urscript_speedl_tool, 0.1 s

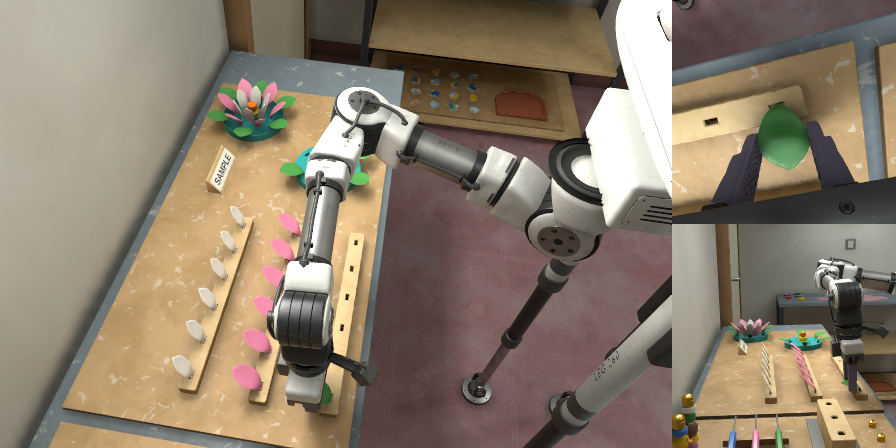R -2 802 324, 7 100 0, -16 1 -99, 41. Base. Camera 1652, 3 77 64, 100 -4 0

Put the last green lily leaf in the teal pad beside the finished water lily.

speedl(in_tool([-0.001, 0.000, -0.060, 0.00, 0.00, 0.00]), a=5)
rq_move(166)
set_base([0.000, 0.000, 0.00])
